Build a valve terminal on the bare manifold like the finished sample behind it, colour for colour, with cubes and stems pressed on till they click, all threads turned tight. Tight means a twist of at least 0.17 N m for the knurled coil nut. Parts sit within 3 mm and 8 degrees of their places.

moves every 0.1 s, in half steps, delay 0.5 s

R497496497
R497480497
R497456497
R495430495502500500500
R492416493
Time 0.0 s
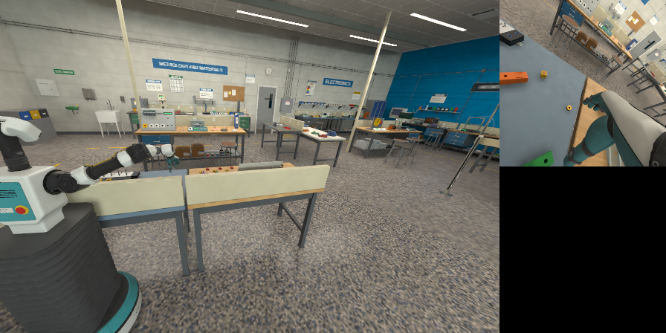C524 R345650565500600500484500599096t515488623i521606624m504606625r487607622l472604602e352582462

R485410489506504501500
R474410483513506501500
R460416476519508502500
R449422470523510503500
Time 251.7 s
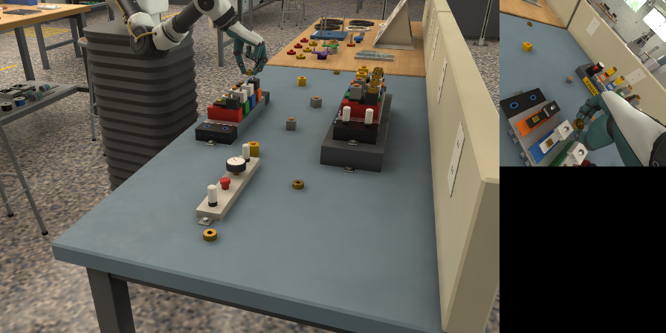C528 R498584563500600499599501511016t515530624i524563625m506561626r489543556l478542551e420572602

hold
hold
hold
hold
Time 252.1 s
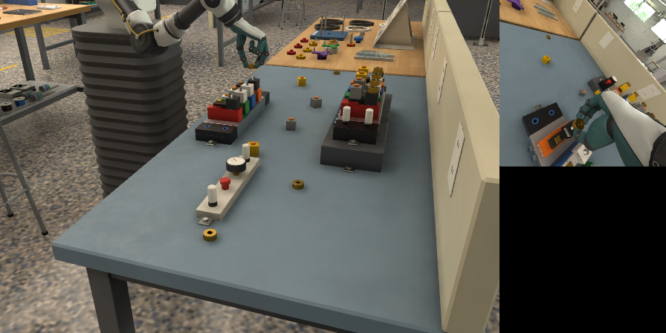C528 R499584581500600499598500521016t515530624i524563625m506561626r489543556l478542551e419572612

hold
hold
hold
hold
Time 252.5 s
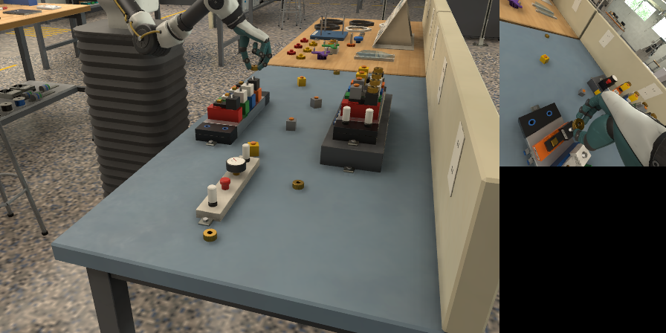C528 R501585580499600500598501521016t515530624i524563625m506561626r489543556l478542551e420572612

hold
hold
R497496503
Rt500520493i498489496
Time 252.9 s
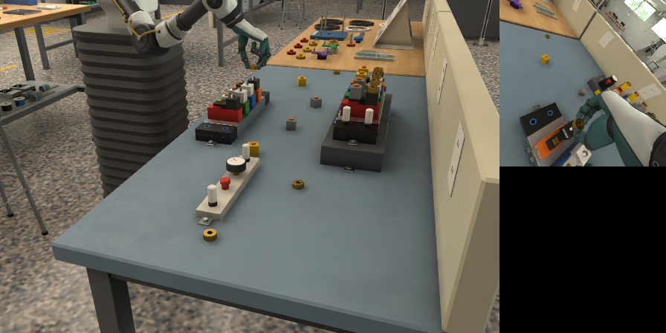C528 R500584580499600500598501521016t515530624i524563625m506561626r489543556l478542551e419572612

R497506500
R497518497499500499500
R497520497
R497516500
R499514501
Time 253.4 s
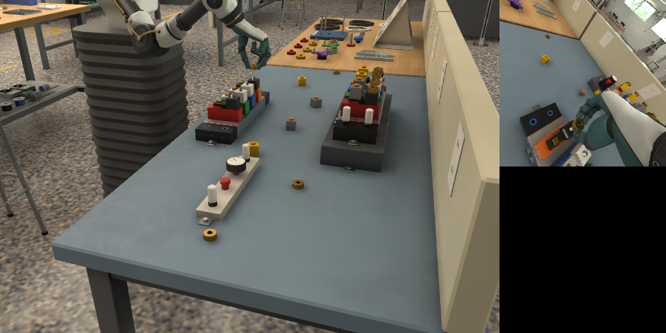C528 R500584580499600500598501521016t515530624i524563625m506561626r489543556l478542551e419572612

R497514503
R499508504
hold
hold
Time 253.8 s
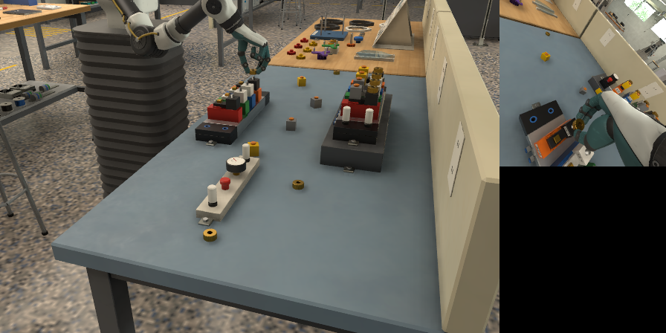C528 R500588579500600499598500520016t514530624i523562625m506560626r489543556l478542551e418573612

hold
R497496500500528500500
R496498502500560500500t503526491i498488496m499486493
R496498502500584500500t503527490i498487496m499485493
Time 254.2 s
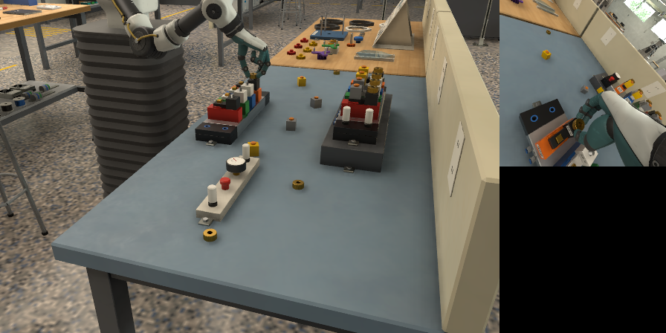C528 R500591579500600499598500521016t514530624i523562625m506561626r489543556l478542551e417575613

R497498503500592500500i498487495
R497498503500598500500i498486495
R497498503499602501500
R497498503499600501500
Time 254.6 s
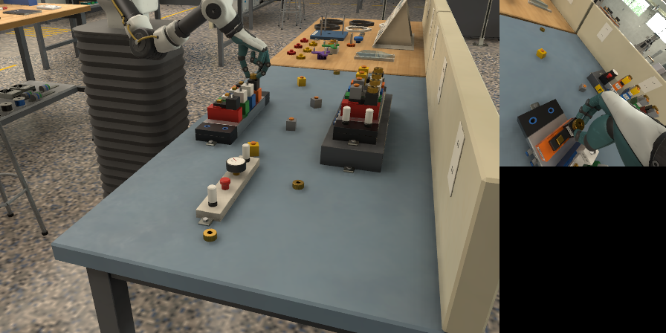C528 R500591579500600500600500508016t514530624i523562625m506560626r489543556l478542551e417576614

R497498503499600501500
R497498503500598500500
R497498503500600500500
R499498504499600501500
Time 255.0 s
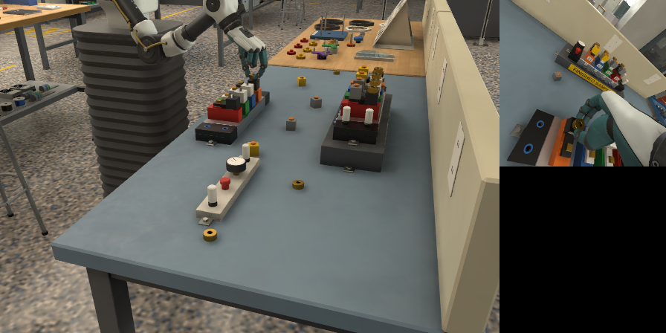C528 R500591579500600500583500445016t515531624i523562625m505560625r489543556l478542551e419582626

R499498504499600501500
R499498504500594500500
R500498503500590500500
R500496503500578500500
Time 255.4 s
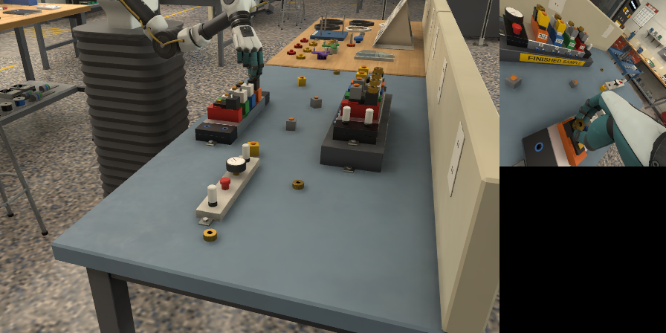C528 R500591580501600500526500404016t515530624i523562625m505560625r489543556l478542551e429580638

R500496503500566500500
R497498503500546500500
hold
hold
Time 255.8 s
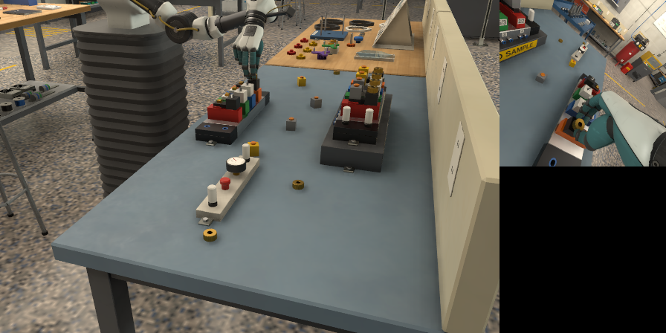C528 R500591580500600500459500409016t514530624i523562625m505560625r489543556l478542551e441567640

hold
R497498503501496499500t502519494i499491497m500489495
R500498503500486500500t500506499i500497499m500497499
R500498503499464499500t500499500i500501500m500501500
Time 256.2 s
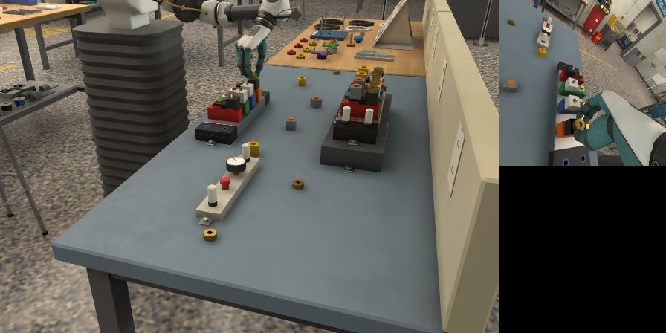C528 R500591580499600500427499432016t514530624i523562625m505560625r489543556l478542551e449550636

R499498504499444499500t500497500i500504500m500503500
R497498503500432500500t500495500i500505500m500506500
R500496503500418500500t500495499i500507500m500508499r500499502l500499501
R499496501500404500500t501497499i500504500m501506499r500498506l501498505
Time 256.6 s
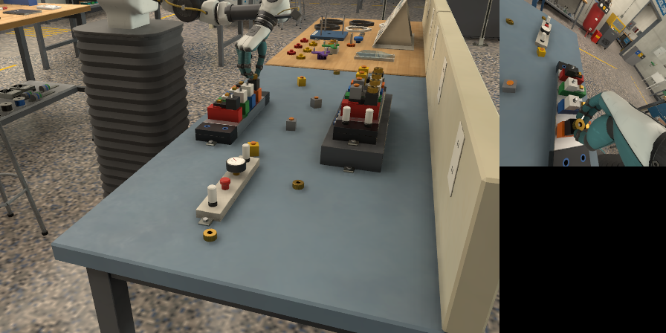C528 R500591580500600500427500432016t514530624i524562625m505560626r489543556l478542551e449549636

R496496502499394499500t501500500i500500501m501502500r500499504l500499504
R496496502499388499500i500498500r500499506l501499506
R497496503499386499500r500499505
R497494503499384501500r500498503l501499503
